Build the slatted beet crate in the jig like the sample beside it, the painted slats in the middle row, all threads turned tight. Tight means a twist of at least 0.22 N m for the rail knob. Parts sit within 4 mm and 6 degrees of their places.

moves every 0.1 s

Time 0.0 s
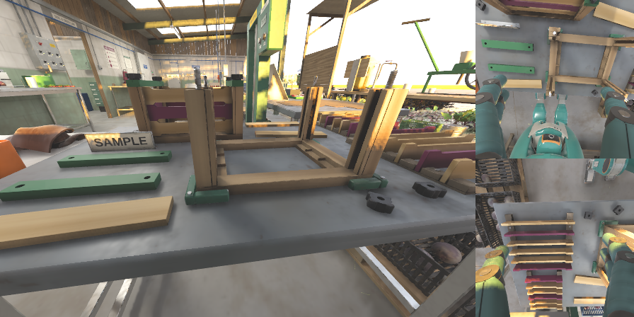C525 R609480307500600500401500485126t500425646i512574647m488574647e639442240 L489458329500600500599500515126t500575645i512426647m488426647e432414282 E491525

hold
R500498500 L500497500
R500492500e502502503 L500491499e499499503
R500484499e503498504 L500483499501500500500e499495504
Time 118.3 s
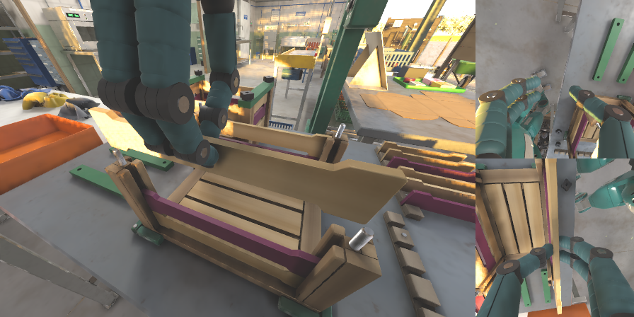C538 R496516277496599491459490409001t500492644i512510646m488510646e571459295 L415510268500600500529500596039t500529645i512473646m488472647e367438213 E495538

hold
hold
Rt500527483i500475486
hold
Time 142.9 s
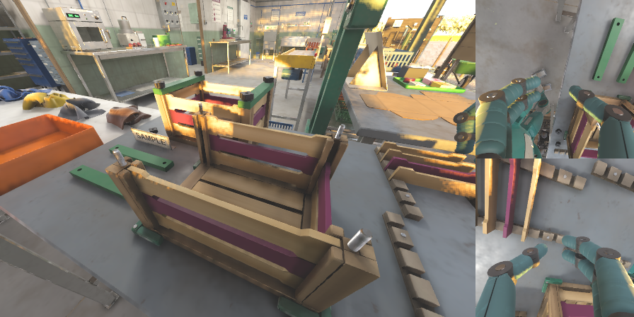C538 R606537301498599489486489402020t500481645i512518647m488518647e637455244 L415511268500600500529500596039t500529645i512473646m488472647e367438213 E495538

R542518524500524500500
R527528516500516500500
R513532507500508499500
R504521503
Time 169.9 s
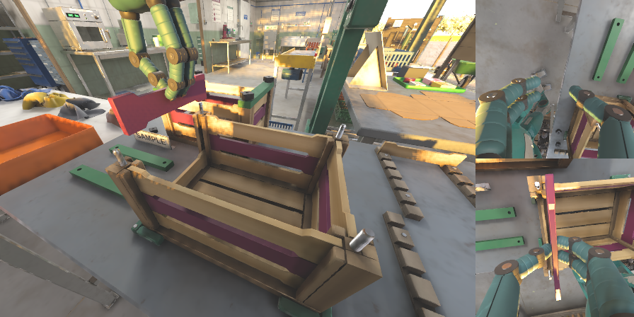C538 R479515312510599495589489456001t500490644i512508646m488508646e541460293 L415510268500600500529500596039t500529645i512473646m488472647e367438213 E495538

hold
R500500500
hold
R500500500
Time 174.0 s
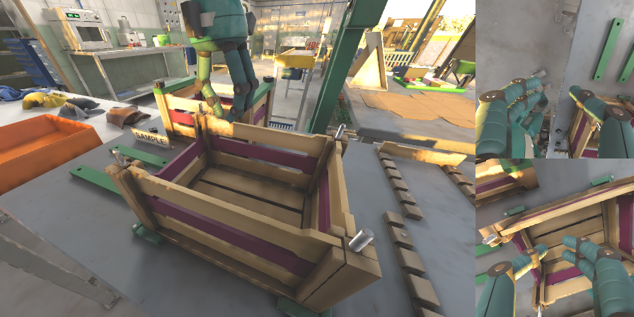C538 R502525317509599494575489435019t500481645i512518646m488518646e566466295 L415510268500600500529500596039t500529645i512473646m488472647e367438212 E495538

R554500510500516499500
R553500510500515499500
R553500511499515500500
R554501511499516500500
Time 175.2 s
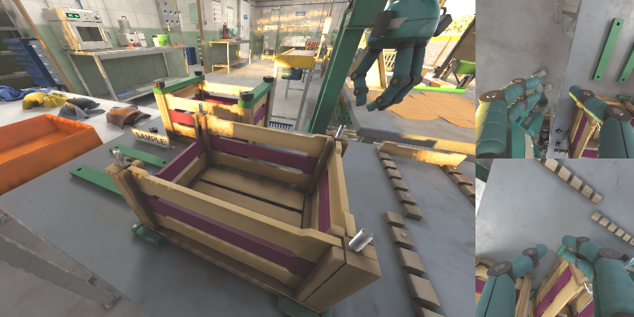C538 R573525328502599489514489402019t500481645i512518646m488518646e616462275 L415510268500600500529500596039t500529645i512473646m488472647e367438212 E495538

R554500510500515500500
R554501510500516500500
R554501510500516499500
R554501510500515499500
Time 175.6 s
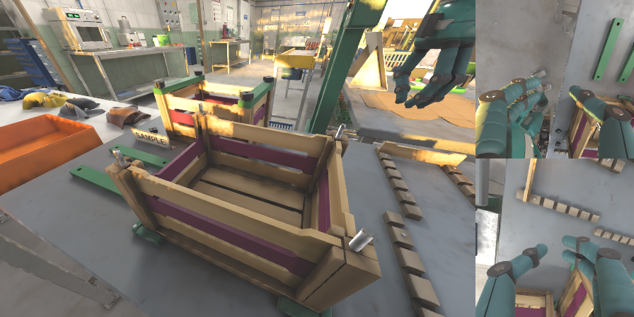C538 R597525332499599489490489401019t500481645i512518646m488518646e622461269 L415510268500600500529500596039t500529645i512473646m488472647e367438212 E495538

R553503510500515500500
R551511510501515500500
R547520509501514500500
R538533507500511499500
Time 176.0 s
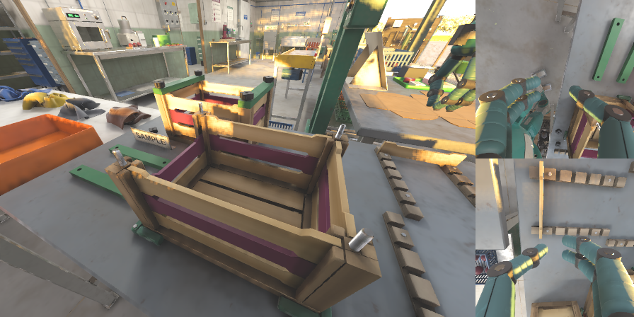C538 R620530336496599490468489406019t500481645i512518646m488518646e622464268 L415510268500600500529500596039t500529645i512473646m488472647e367438213 E495538

R527542505500508499500
R515544503
R506537501
R502521500501501500500
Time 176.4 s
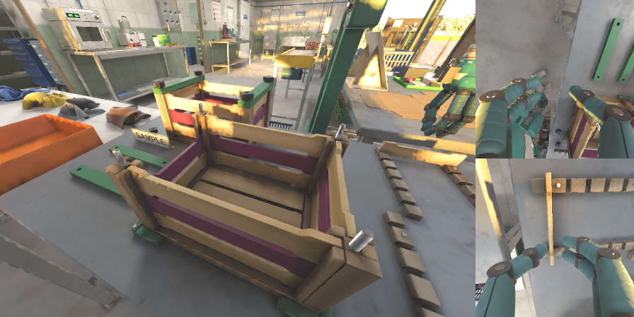C538 R628547337496599490462489408019t500481645i512518646m488518646e618474271 L415510268500600500529500596039t500529645i512473646m488472647e367438212 E495538

hold
hold
hold
R500509500
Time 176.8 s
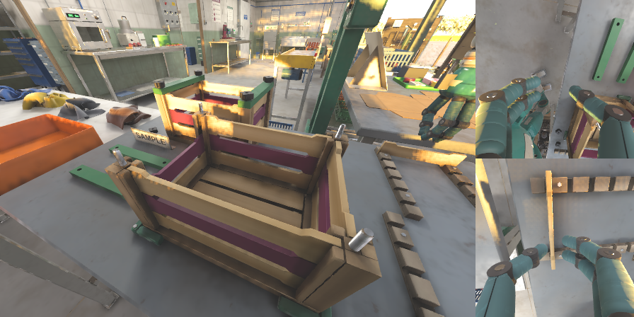C538 R628549337495599490461489409019t500481645i512518646m488518646e618474271 L415510268500600500529500596039t500529645i512473646m488472647e367438213 E495538

R500518500500501499500
R500521500
R499520500500501500500t500503500i500496500m500497500
R500518501m500496500
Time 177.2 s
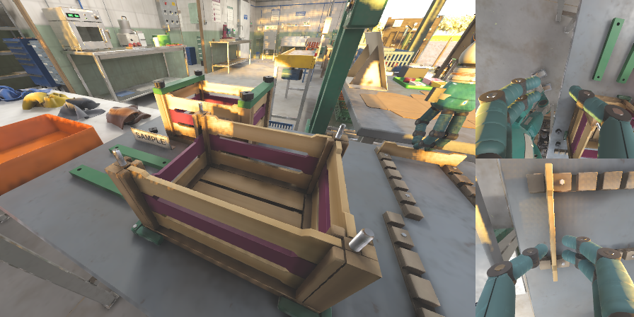C538 R628557337496599490459490409018t500482645i512518646m488517646e616479273 L415510268500600500529500596039t500529645i512473646m488472647e367438213 E495538

R500516500t500504500i500495500m500496500
R500509500t500504500i500495500m500496500
Ri500495500m500496500
Rt500504500i500495500m500496500
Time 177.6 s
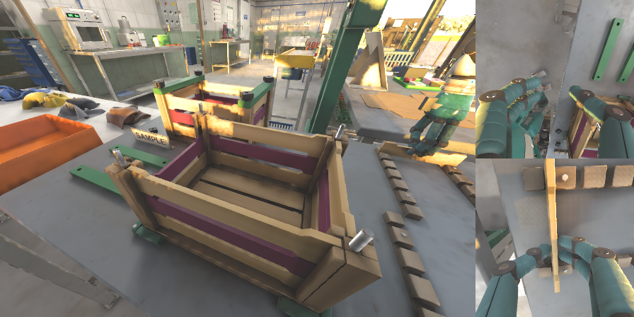C538 R628562337496599490459490409008t500487645i512512647m488512646e614482274 L415510268500600500529500596039t500529645i512473646m488472647e367438212 E495538

R500500500i500495500m500496500
Rt500499500i500499500m500496500
Rt500504498i500496498m500497499
R500498500t500517492i500487494m500488495
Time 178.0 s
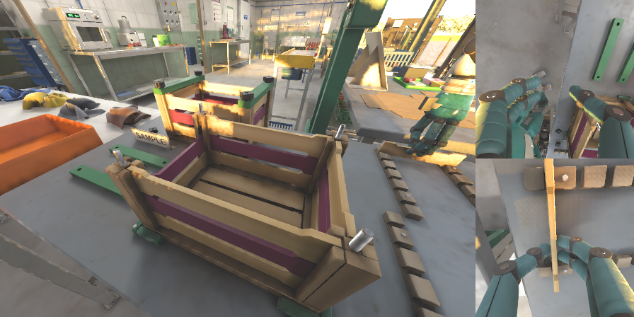C538 R628562337496599491459490409005t500487645i512509647m488509647e614482274 L415510268500600500529500596039t500529645i512473646m488472647e367438213 E495538

R500488500t500528484i500479489m500481489
R500476500t500530482i500477488m500478488
R500466500i500476487m500477487
R499459500t500528483m500477488
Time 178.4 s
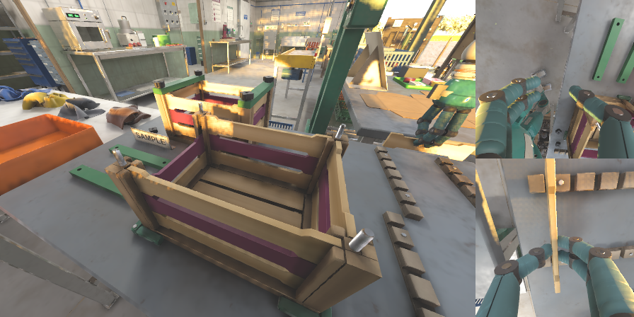C538 R628552337496599491459490409001t500490644i512509646m488509646e618476272 L415510268500600500529500596039t500529645i512473646m488472647e367438212 E495538

R495452500499498500500
R490449498499497500500
R483450496500495500500
R476453495500493500500
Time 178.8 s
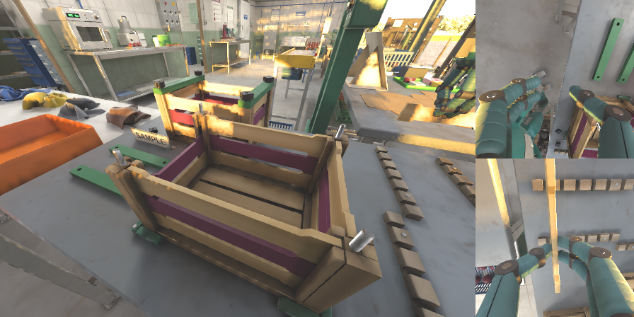C538 R623531336497599490463490408001t500490644i512509646m488509646e622465268 L415510268500600500529500596039t500529645i512473646m488472647e367438212 E495538

R467460493499490501500
R459467492499488501500
R453477491500486500500
R450484490500485500500
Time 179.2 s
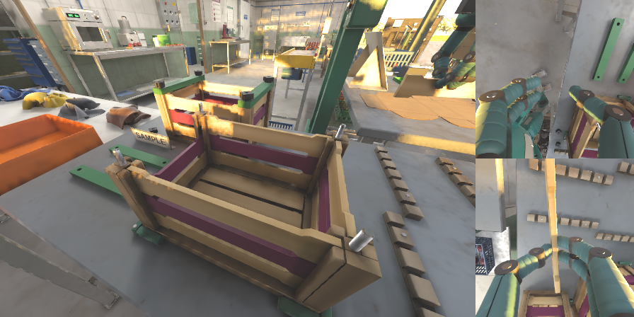C538 R606516333499599490480490403001t500490644i512509646m488509646e623458267 L415510268500600500529500596039t500529645i512473646m488472647e367438213 E495538

R448492489499485501500e493494507
R447496489499485501500
R447499490500485500500
R446500489500484500500
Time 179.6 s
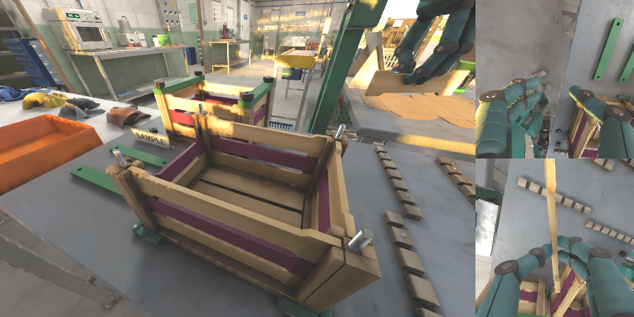C538 R583514329501599489503489401001t500490644i512509646m488509646e619457271 L415510268500600500529500596039t500529645i512473646m488472647e367438213 E495538

R447500489500484500500
R447499489500485501500
R447500489500485501500
R447500489500485500500
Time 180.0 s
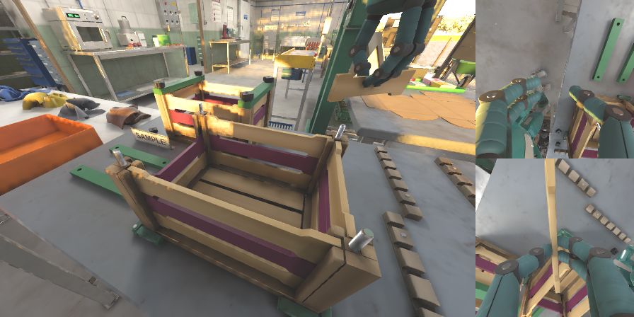C538 R560514325503599490527490404001t500490644i512509646m488509646e611459279 L415510268500600500529500596039t500529645i512473646m488472647e367438213 E495538

R447500489499484500500
R447500489499484501500
R447500489500485501500
R447500489500485500500
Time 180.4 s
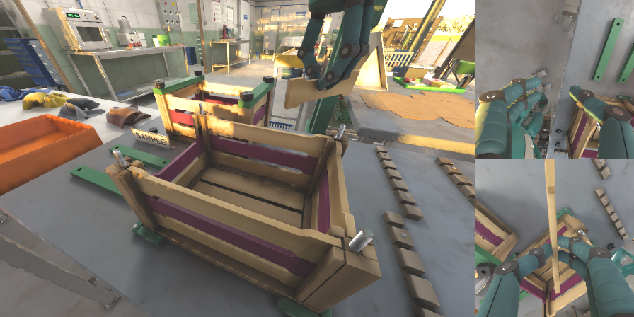C538 R536514320505599490549489413001t500490644i512509646m488509646e596461288 L415510268500600500529500596039t500529645i512473646m488472647e367438213 E495538

R447500489500484500500
R447500489500484500500
R447500489500485500500
R447500489500485501500
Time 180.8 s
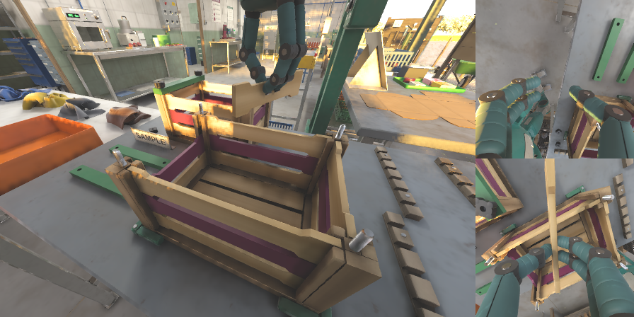C538 R513514316508599492568488427001t500490644i512509646m488509646e577461294 L415510268500600500529500596039t500529645i512473646m488472647e367438213 E495538

R447500489500485501500
R447500489501485501500
R447500489501484500500
R449501489500485500500
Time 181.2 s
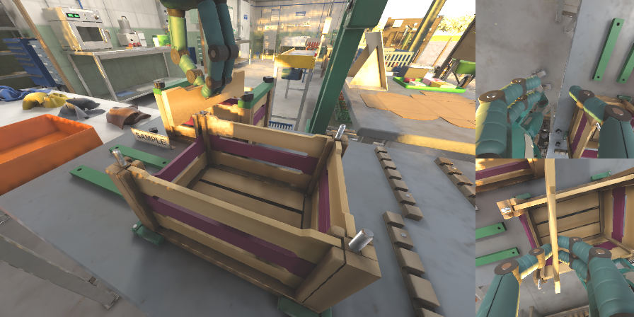C538 R489514312509599494583489445001t500490644i512509646m488509646e555461295 L415510268500600500529500596039t500529645i512473646m488472647e367438213 E495538

R454503490500487500500
R463505492501489501500
R479504496501493501500
hold
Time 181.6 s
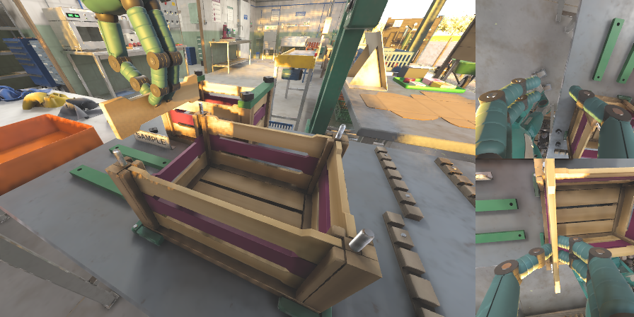C538 R473516309510599496591489460001t500490644i512509646m488509646e539461292 L415510268500600500529500596039t500529645i512473646m488472647e367438213 E495538

hold
hold
hold
R499506500501501499500
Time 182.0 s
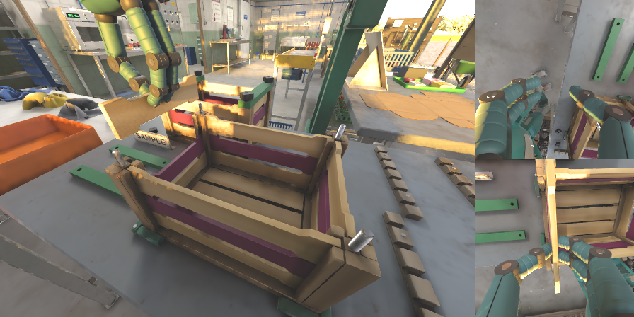C538 R473516309510599496591489460001t500490644i512509646m488509646e539461292 L415510268500600500529500596039t500529645i512473646m488472647e367438213 E495538

R499512500503501498500
R500515500504501497500
R500514499505501498500
R500512500503500499500
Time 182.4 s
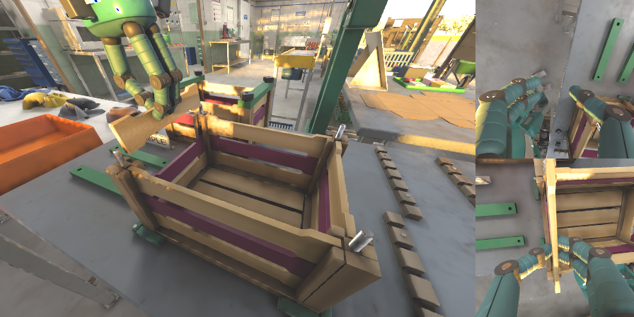C538 R473522309513599501590489458001t500490644i512509646m488509646e538463292 L415510268500600500529500596039t500529645i512473646m488472647e367438213 E495538

R500509500
R498508498500499500500
R497507496500498500500
R498507497
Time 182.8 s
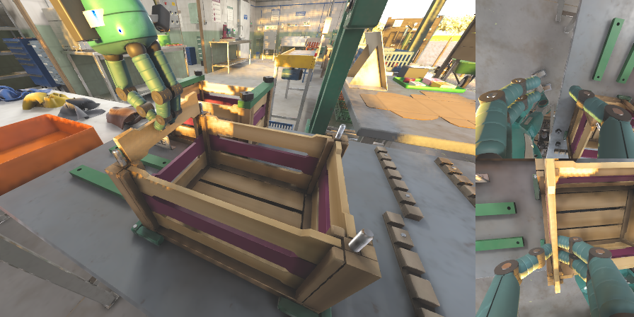C538 R473526308513599502591489459001t500490644i512509646m488509646e537465292 L415510268500600500529500596039t500529645i512473646m488472647e367438212 E495538

R500506499499500500500
R501504498498502501500t500527484m500477487
R502503498499504501500
R501510501497502502500
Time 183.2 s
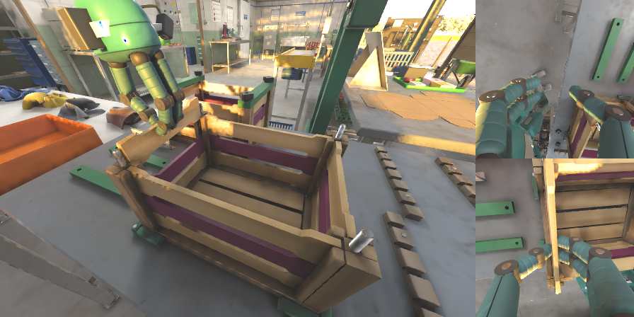C538 R473527308513599501589489457001t500490644i512508646m488509646e538466292 L415510268500600500529500596039t500529645i512473646m488472647e367438212 E495538

R501518503494499502500t500521489i500482491m500482491
R501521503495498501500t500507497i500494498m500493498
R500518502t500499500i500501500m500501500
R500510500t500498500i500502500m500502500
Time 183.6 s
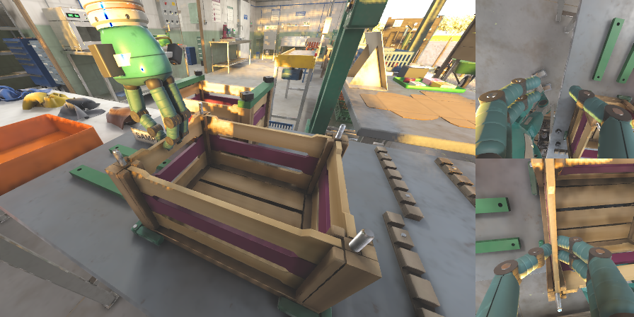C538 R473536309511599495590488459004t500488645i512509647m488510647e538471291 L415510268500600500529500596039t500529645i512473646m488472647e367438212 E495538

R500503500t500497500i500503500m500503500
Rt500497500i500504500m500504500
Rt500495500i500506500m500505500
Rt500497500
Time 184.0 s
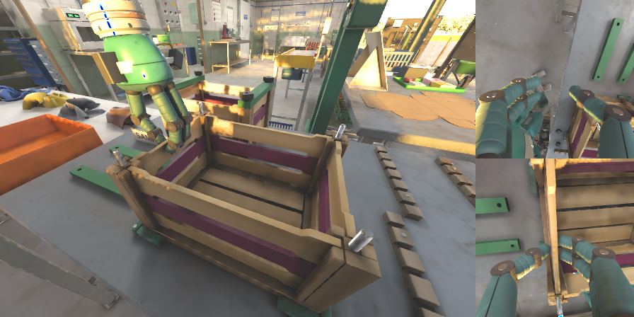C538 R473536309511599495590488459012t500485645i512514647m488514646e538472291 L415510268500600500529500596039t500529645i512473646m488472647e367438212 E495538

Rm500503500
R500491500t500499501
R500476500
R501463500t500491500i500509500m500509500
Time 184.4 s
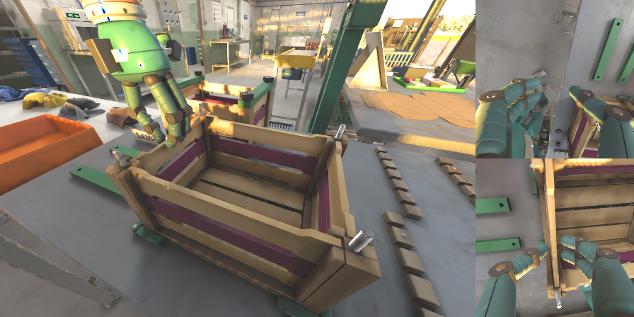C538 R473532309511599495590488459017t500482645i512517647m488517646e538469292 L415510268500600500529500596039t500529645i512473646m488472647e367438212 E495538

R501457499500501500500t500486500i500514500m500514500
R502462496500503500500
R504471492500506500500
R504483493500506500500
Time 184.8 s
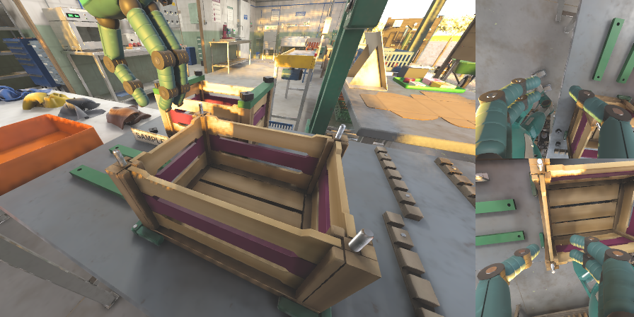C538 R474515307510599495588489454043t500469646i512530647m488529647e540460292 L415510268500600500529500596039t500529645i512473646m488472647e367438213 E495538

R502493497
hold
hold
hold
B501502499
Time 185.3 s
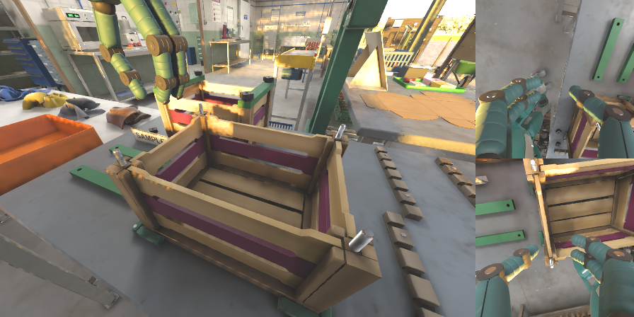C538 R475514306510599495587489452045t500468646i512531647m488530647e541459293 L415510268500600500529500596039t500529645i512473646m488472647e367438213 E495538

B503506496
B505511493
B507516491
B509520489
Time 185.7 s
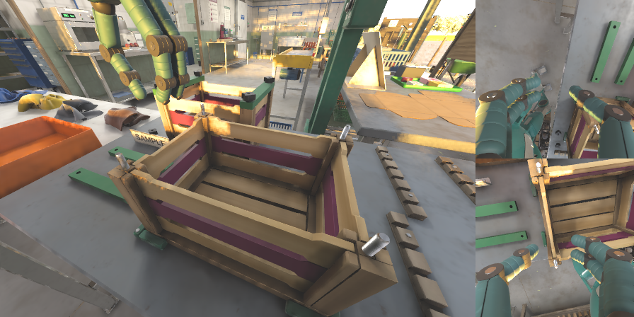C538 R475514306510599495587489452045t500468646i512531647m488530647e540460293 L415510268500600500529500596039t500529645i512473646m488472647e367438213 E495538

B511524487
B512527485
B513530483
B515533481
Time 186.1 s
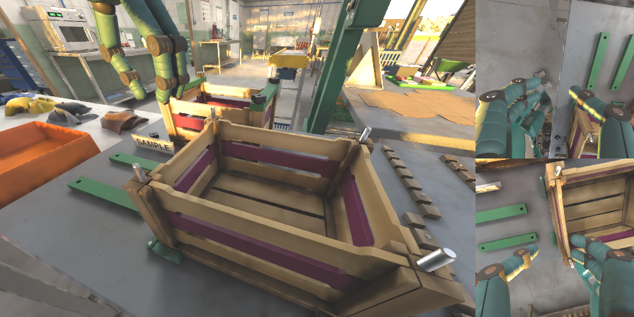C538 R475514306510599495587489452045t500468646i512531647m488530647e541459293 L415510268500600500529500596039t500529645i512473646m488472647e367438213 E495538

B516535480
B516536480
B517536480
B517536479
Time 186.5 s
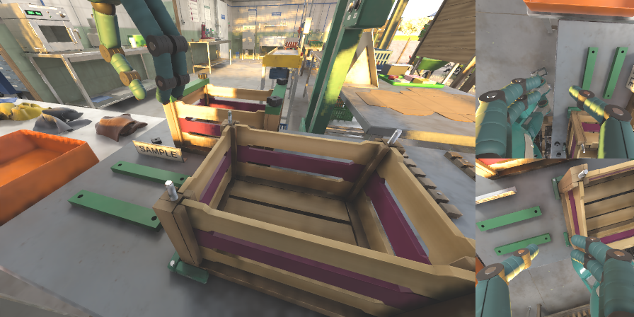C538 R475514306510599495587489452045t500468646i512531647m488530647e541460293 L415510268500600500529500596039t500529645i512473646m488472647e367438213 E495538

R500500500 B516536479
B516536480
B516534481
B515532482
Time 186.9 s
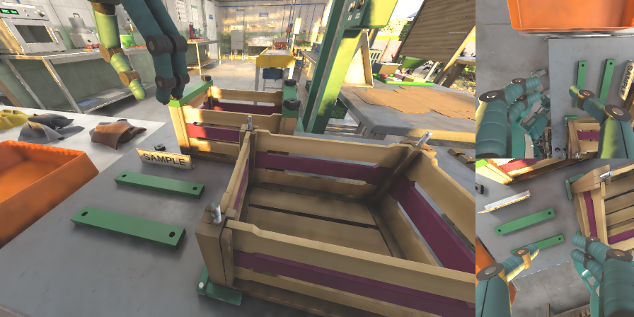C538 R475514306510599495587489452045t500468646i512531647m488530647e541459293 L415510268500600500529500596039t500529645i512473646m488472647e367438213 E495538

B513529483
B511526485
B510522487
B509519490
